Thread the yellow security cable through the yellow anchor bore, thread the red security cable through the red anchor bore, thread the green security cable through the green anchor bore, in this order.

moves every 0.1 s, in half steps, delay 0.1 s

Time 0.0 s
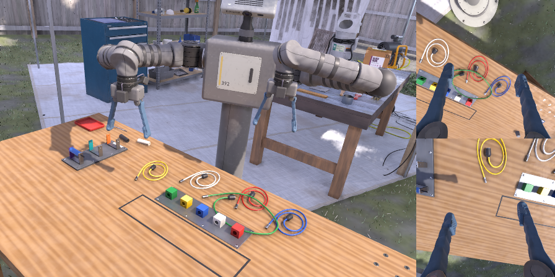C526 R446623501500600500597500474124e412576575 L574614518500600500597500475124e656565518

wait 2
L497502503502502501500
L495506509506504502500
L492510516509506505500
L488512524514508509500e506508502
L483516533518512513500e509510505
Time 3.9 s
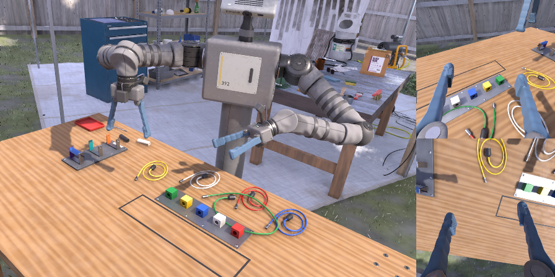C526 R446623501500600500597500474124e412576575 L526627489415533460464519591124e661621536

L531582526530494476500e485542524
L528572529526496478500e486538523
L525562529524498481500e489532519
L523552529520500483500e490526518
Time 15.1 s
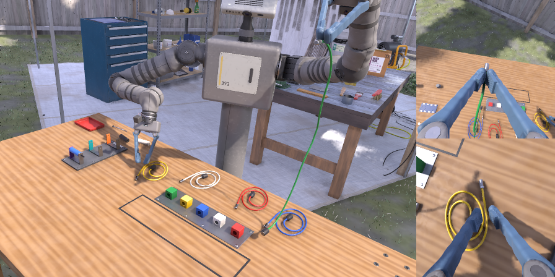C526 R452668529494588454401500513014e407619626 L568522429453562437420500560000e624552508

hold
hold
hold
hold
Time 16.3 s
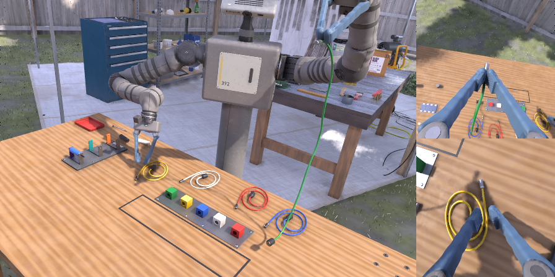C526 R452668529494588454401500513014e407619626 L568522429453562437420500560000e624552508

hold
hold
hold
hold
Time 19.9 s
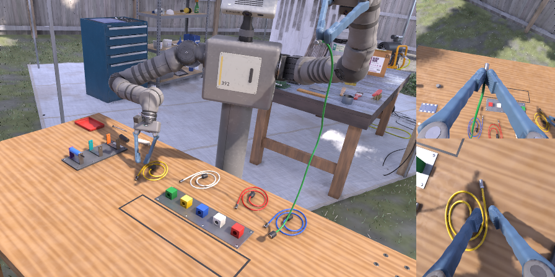C526 R452668529494588454401500513014e407619626 L568522429453562437420500560000e624552508

hold
hold
hold
hold
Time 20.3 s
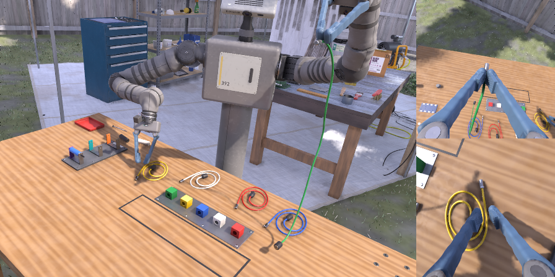C526 R452668529494588454401500513014e407619626 L568522429453562437420500560000e624552508

hold
hold
hold
hold
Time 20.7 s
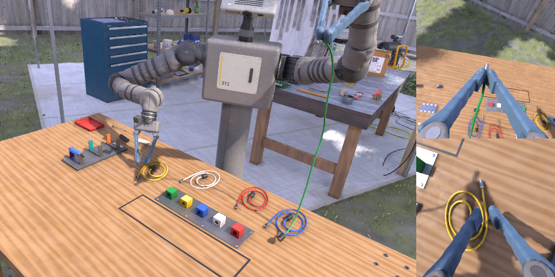C526 R452668529494588454401500513014e407619626 L568522429453562437420500560000e624552508

hold
hold
hold
hold
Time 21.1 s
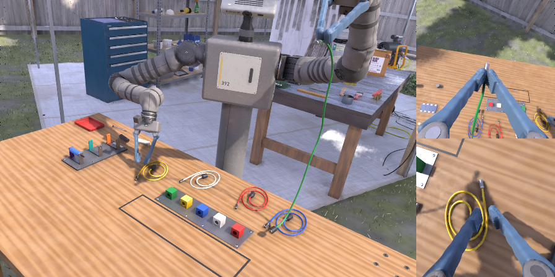C526 R452668529494588454401500513014e407619626 L568522429453562437420500560000e624552508

hold
hold
hold
hold
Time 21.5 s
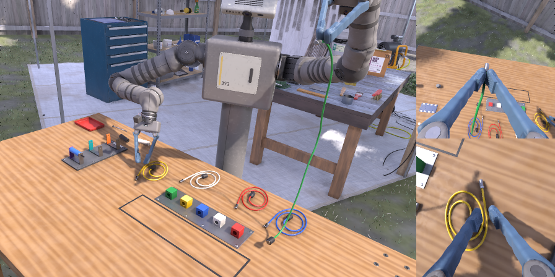C526 R452668529494588454401500513014e407619626 L568522429453562437420500560000e624552508

hold
hold
hold
hold
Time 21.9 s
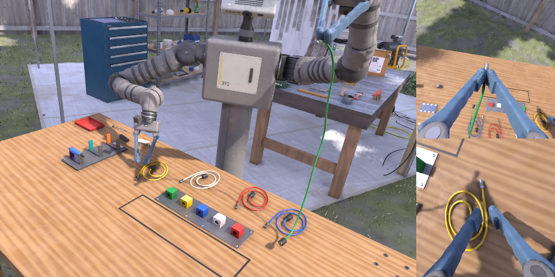C526 R452668529494588454401500513014e407619626 L568522429453562437420500560000e624552508

hold
hold
hold
hold
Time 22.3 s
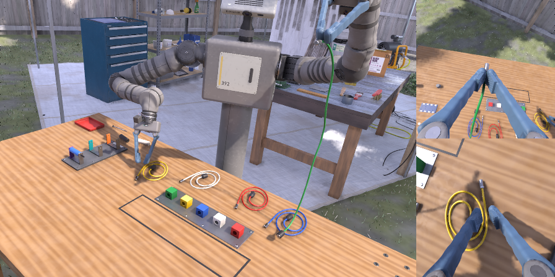C526 R452668529494588454401500513014e407619626 L568522429453562437420500560000e624552508

hold
hold
hold
hold
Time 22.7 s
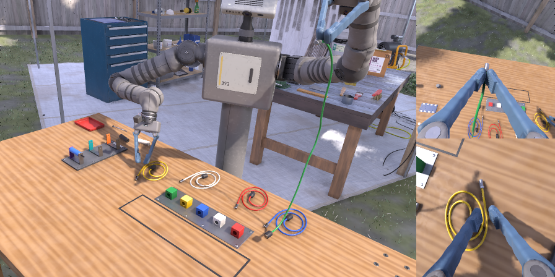C526 R452668529494588454401500513014e407619626 L568522429453562437420500560000e624552508

hold
hold
hold
hold
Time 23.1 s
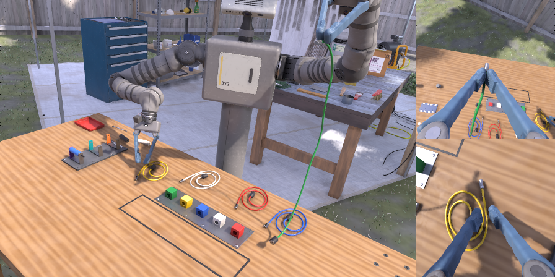C526 R452668529494588454401500513014e407619626 L568522429453562437420500560000e624552508

hold
hold
hold
hold
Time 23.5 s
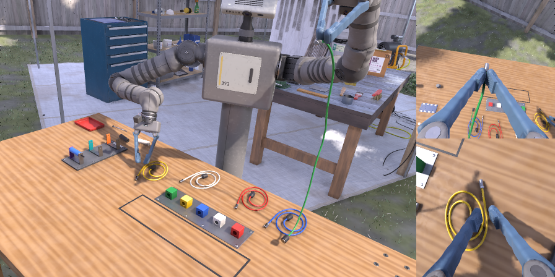C526 R452668529494588454401500513014e407619626 L568522429453562437420500560000e624552508

hold
hold
hold
hold
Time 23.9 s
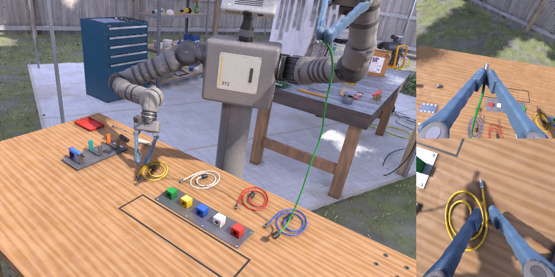C526 R452668529494588454401500513014e407619626 L568522429453562437420500560000e624552508

hold
hold
hold
hold
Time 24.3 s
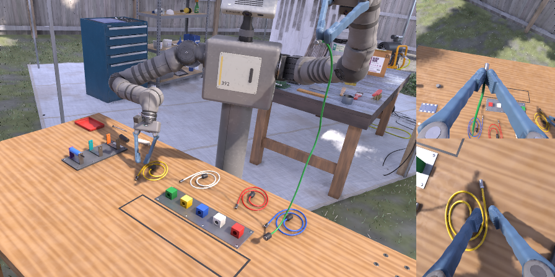C526 R452668529494588454401500513014e407619626 L568522429453562437420500560000e624552508

hold
hold
hold
hold
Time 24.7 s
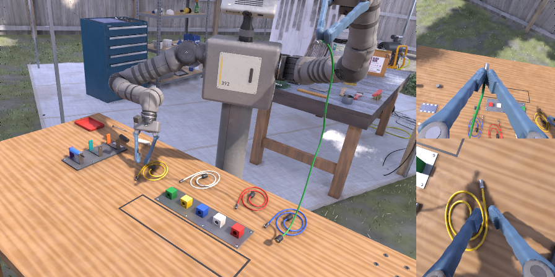C526 R452668529494588454401500513014e407619626 L568522429453562437420500560000e624552508

hold
hold
hold
hold
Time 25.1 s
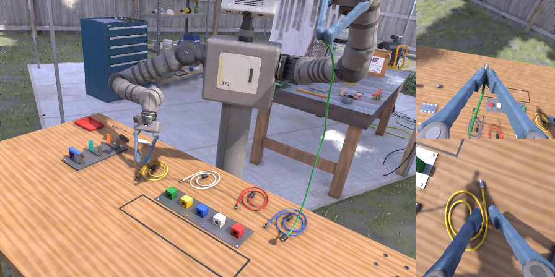C526 R452668529494588454401500513014e407619626 L568522429453562437420500560000e624552508

hold
hold
hold
hold
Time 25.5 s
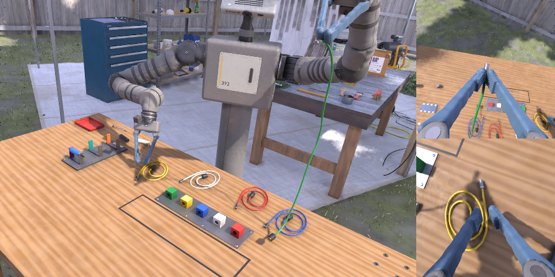C526 R452668529494588454401500513014e407619626 L568522429453562437420500560000e624552508

hold
hold
hold
hold
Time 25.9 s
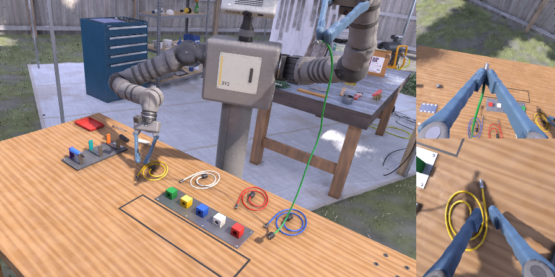C526 R452668529494588454401500513014e407619626 L568522429453562437420500560000e624552508

hold
hold
hold
R498502483489498501500
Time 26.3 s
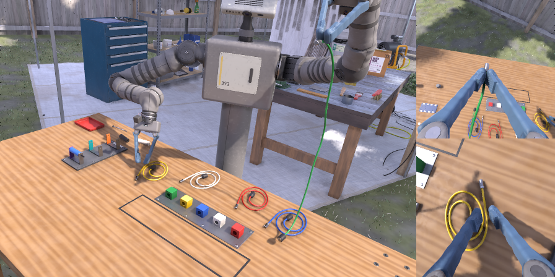C526 R452668529494588454401500513014e407619626 L568522429453562437420500560000e624552508

R494506466480498502500
R493510452472498503500
R491512448468498504500
R491514448468498504500
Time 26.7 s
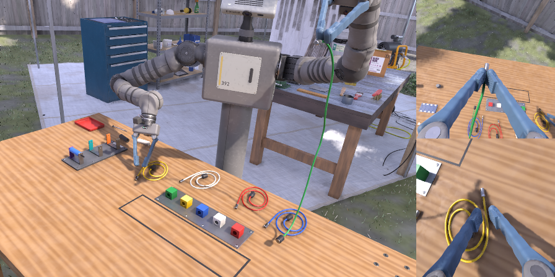C526 R451670522493581442401500512014e409622629 L568522429453562437420500560000e624552508

R493518452471498504500
R495524465477500502500
R497526479
R496520492
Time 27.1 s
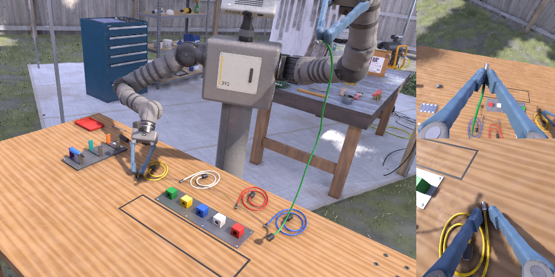C526 R450674515492572431401500512014e412626631 L568522429453562437420500560000e624552508

R500510497
R498508499500500500493
R498508499501500498493
R498508499501500498493
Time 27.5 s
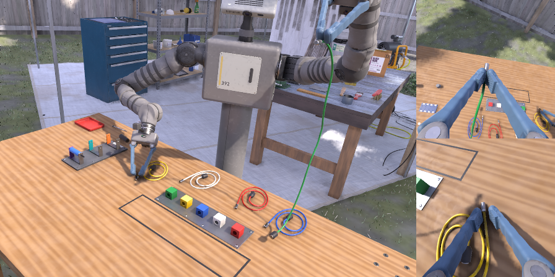C526 R450674515492572431401500512014e412627632 L568522430453562437420500560000e624552508

hold
R503506500500500500495
hold
hold
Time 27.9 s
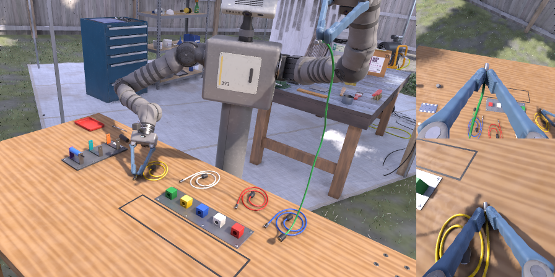C526 R450674515492572431401500512005e412626632 L568522429453562437420500560000e624552508

hold
hold
R501506498
hold
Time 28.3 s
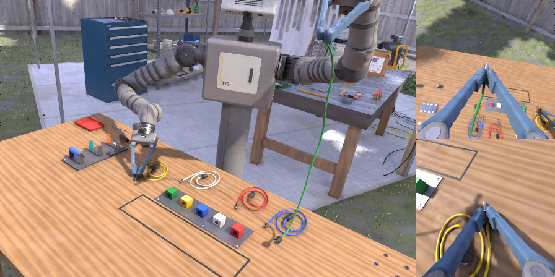C526 R450674515492572431401500512002e412626632 L568522429453562437420500560000e624552508

hold
hold
hold
hold
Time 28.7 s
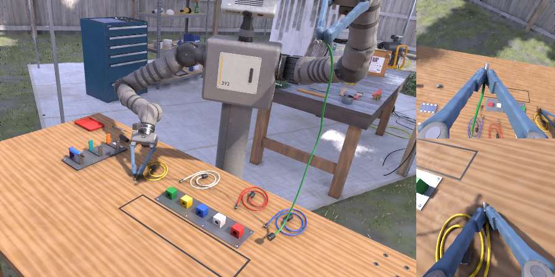C526 R450674515492572431401500512002e412626632 L568522430453562437420500560000e624552508

hold
hold
hold
hold
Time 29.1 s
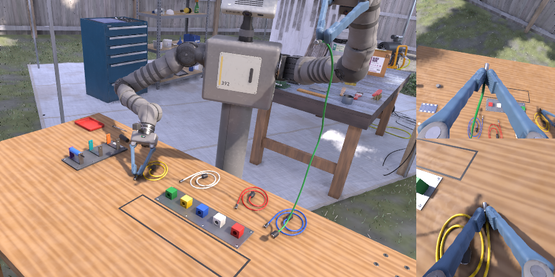C526 R450674515492572431401500512002e412626632 L568522430453562437420500560000e624552508

hold
hold
R501502498
R501484498503500500500
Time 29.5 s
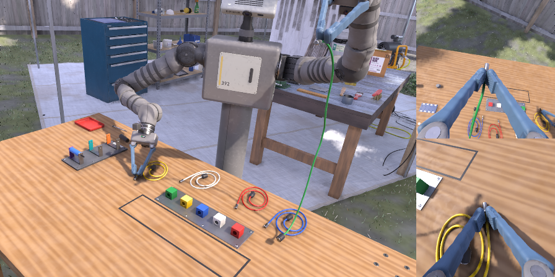C526 R450674515492572431401500512002e412626632 L568522430453562437420500560000e624552508

R501458498506500499500
R500420500507500498500e483472473
R499392502510500498500
R499374502511500499500
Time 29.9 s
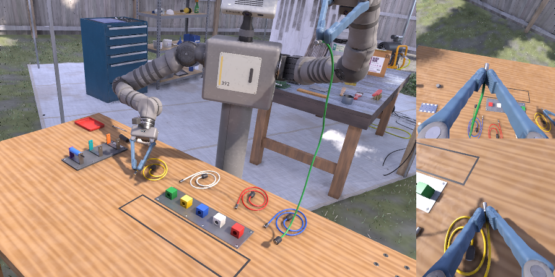C526 R450663515492574433401501512002e409622628 L568522429453562437420500560000e624552508

R500366500513500500500
R502362501513500500500
R503364500513500500500
R519370490510504498500
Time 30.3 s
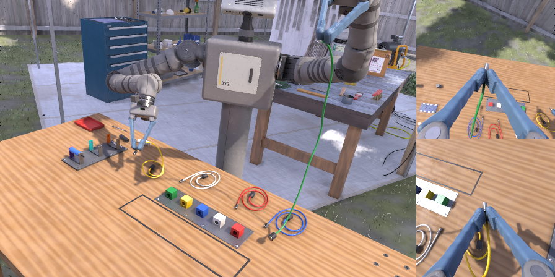C526 R450640515493579439401500512002e405613617 L568522429453562437420500560000e624552508

R540384474506508499500
R570416454500514500500
R592448439495520503500e556498336
R606474429490522502500e574504335
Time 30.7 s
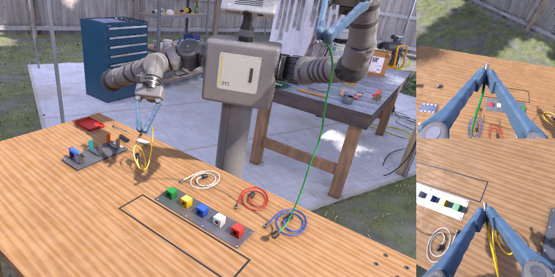C526 R458625510490580441402500517002e406608602 L568522429453562437420500560000e624552508

R614486426486524504500e588502344
R614492426486524504500e595494355
R614496426486524504500e604486365
R614496426486524504500e604462375
